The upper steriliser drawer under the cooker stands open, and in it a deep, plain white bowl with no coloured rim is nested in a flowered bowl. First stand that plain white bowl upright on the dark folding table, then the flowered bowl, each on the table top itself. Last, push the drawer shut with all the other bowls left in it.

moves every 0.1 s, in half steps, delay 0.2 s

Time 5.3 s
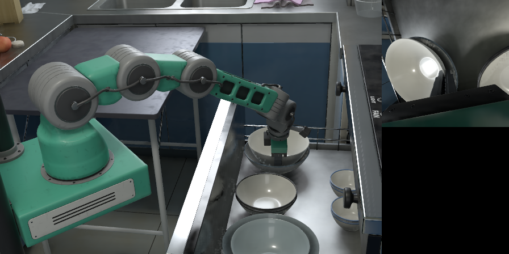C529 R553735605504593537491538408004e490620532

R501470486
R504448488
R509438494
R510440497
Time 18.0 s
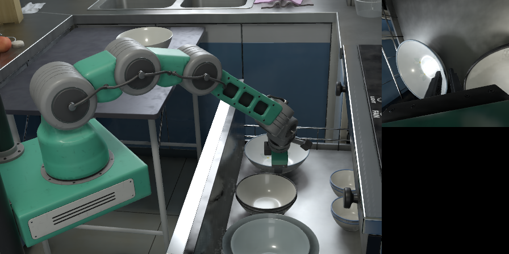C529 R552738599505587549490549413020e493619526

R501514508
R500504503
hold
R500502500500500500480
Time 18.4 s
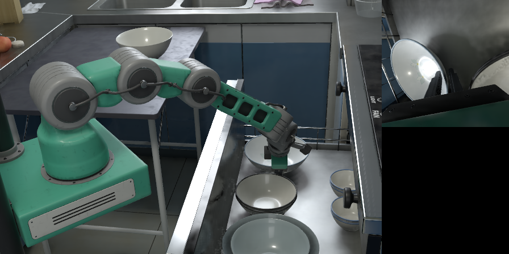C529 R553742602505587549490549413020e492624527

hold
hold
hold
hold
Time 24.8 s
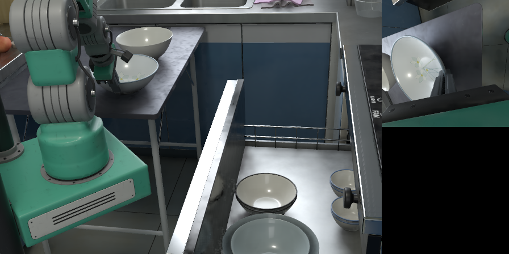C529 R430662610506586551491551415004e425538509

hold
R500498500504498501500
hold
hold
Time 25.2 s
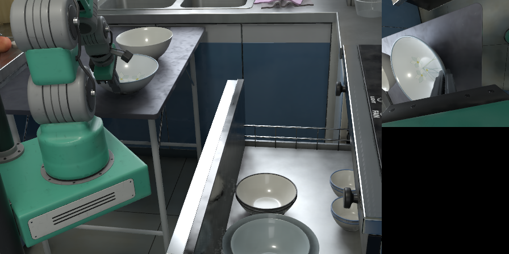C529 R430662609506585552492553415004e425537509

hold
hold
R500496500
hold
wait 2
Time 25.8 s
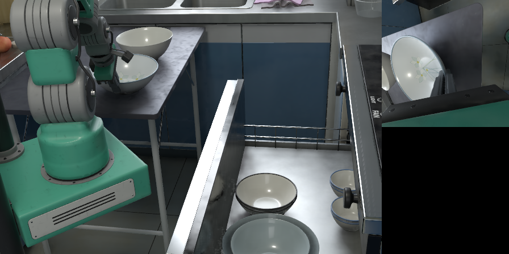C529 R430662609505586552492552415004e425537509

hold
R500500500500500500517
hold
hold
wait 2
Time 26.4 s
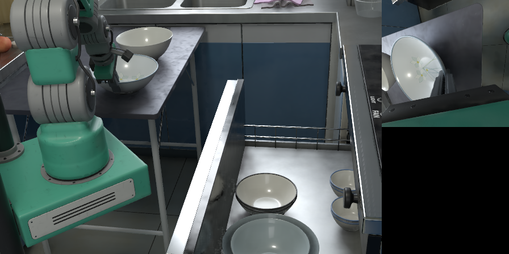C529 R430662610506586551492551415012e425537509

hold
hold
hold
R499486487494502501512
R496468475
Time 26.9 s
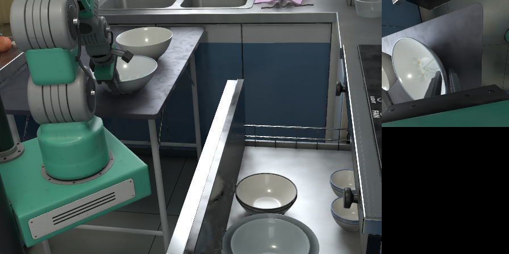C529 R431662609505586551492551415021e425537509

R497446463
R504436454497500500500
R530452441490502503500
R560480430483504503500
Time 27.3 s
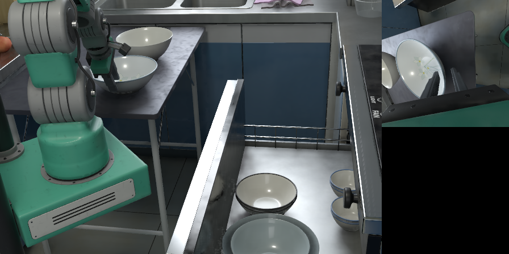C529 R430652602505587549491550414033e425534497

R580504427479504502500
R589516424478504504500
R591522425478504504500
R591522425478504504500
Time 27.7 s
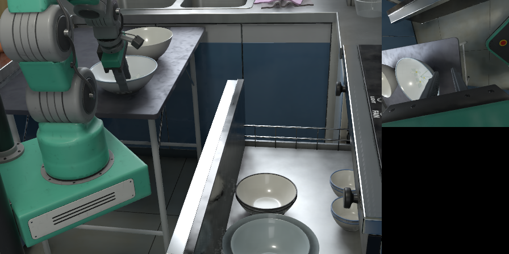C529 R445651587504592538488538408033e425534488

R591522425476504502500
R592526423476504502500
R585538426476504502500
R580552430478504504500
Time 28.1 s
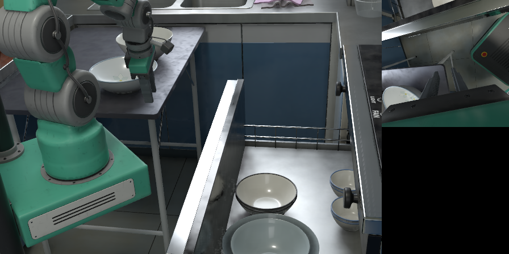C529 R464656572503597523485523404033e426534491

R568572436479504502500
R557586445482502502500
R540600455486502499500
R527608465488502499500
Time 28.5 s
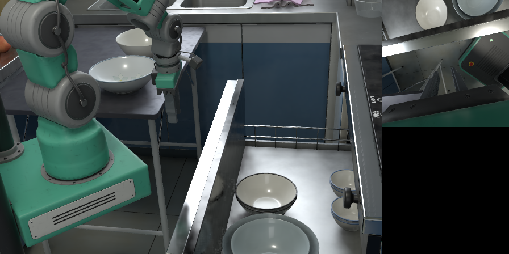C529 R479670559500600509482509402033e436536502

R518604471490502500500
R514596478493502500500
R510574483494502498500
R505552489
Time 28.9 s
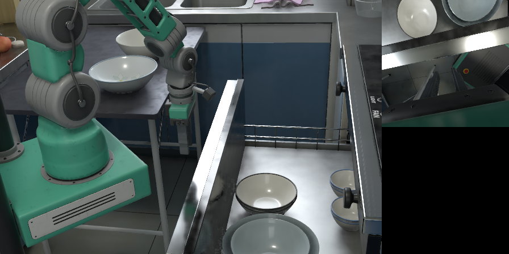C529 R483693553499600501481501402033e449544515

R504526495498500499500
hold
hold
hold
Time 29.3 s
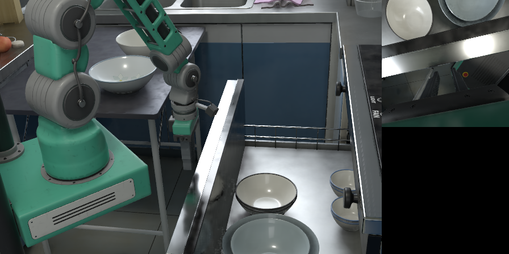C529 R484698552500600500481500402033e453548519

R512502497
R526502494
R532500493
R533498495
R536500491500500497500
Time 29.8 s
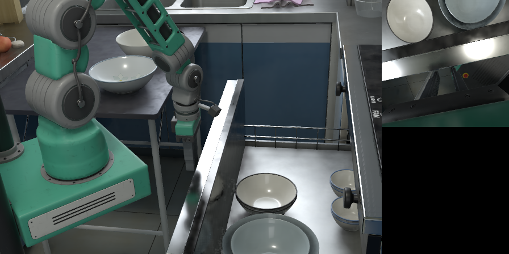C529 R488698551500600500481500402033e455549519

R549500491499500494500
R568500487499500492500
R586500483498500489500
R603500480496500485500
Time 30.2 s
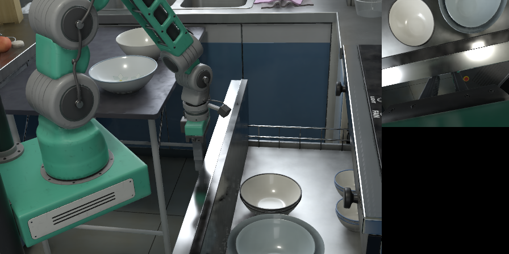C529 R495698549501600500481500402033e458550518

R607500481497500483500
R608500479497498483500
R608500479498498482500
R610500481497500480500
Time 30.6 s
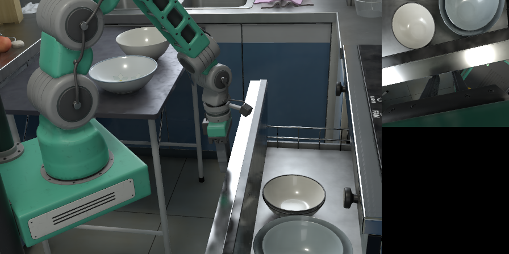C529 R514698545510599498480500402033e465554518

R607498481497500483500
R607498481497500483500
R607496481497500483500
R610496481497498480500
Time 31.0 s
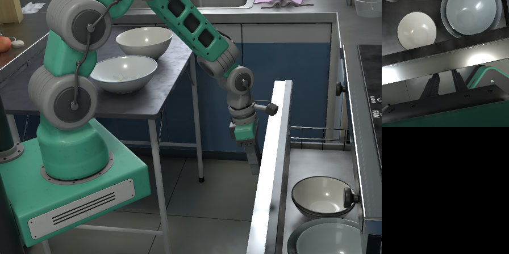C529 R535699541521598495480500402033e472559518

R610496481497498480500
R609496482497500483500
R600494484497500483500
R585494487498498486500
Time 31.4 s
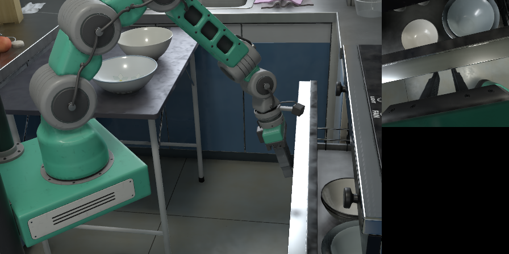C529 R559699536532594493480500402033e479566517

R569494490498498489500
R547494492
R535494496
R530494497
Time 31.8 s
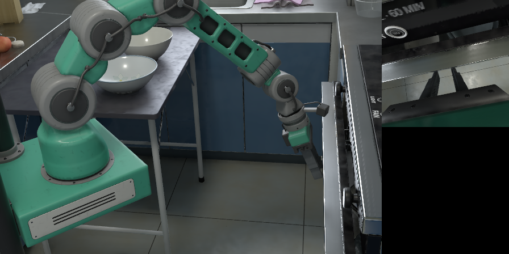C529 R572699534538592492480500402033e484572516

R527494497
R515496496500500497500
R507500497
hold
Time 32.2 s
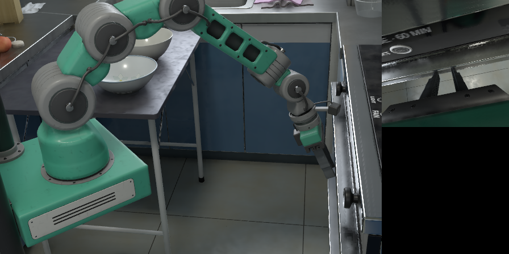C529 R577698533539592492480500402032e486574516

hold
R489490502500498497540
R471476506500498497540
R446462510500500500540
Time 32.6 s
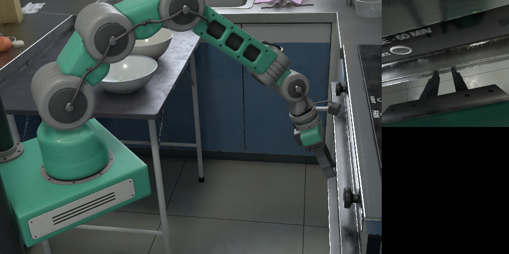C529 R577698533540591492480500402033e485573516

R429456513499500502540
R426454514499500502540
R429458513499500502539
R446468510
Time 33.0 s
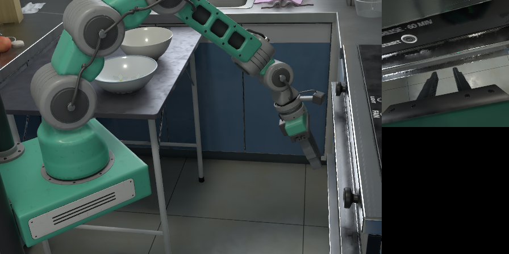C529 R565688536540591492481500402050e476561516

R463480508
R479492502
hold
hold
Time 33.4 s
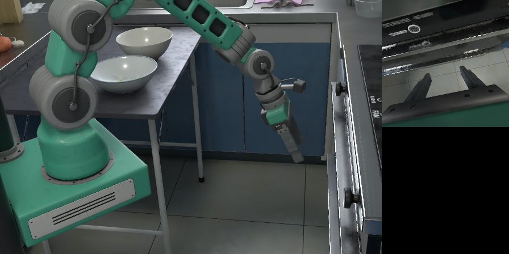C529 R556683537540591492480500402080e470556515

R500500500
hold
hold
hold
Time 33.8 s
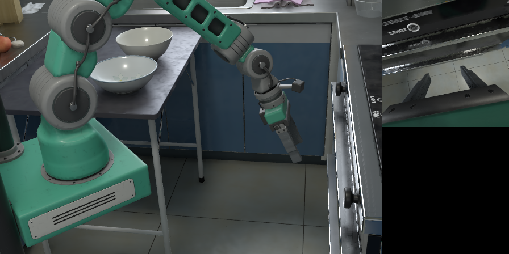C529 R556683537540591492480500402080e470556515

hold
hold
hold
hold
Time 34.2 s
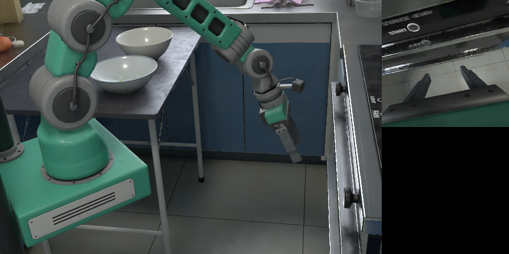C529 R556683537540591492480500402080e470556515

done
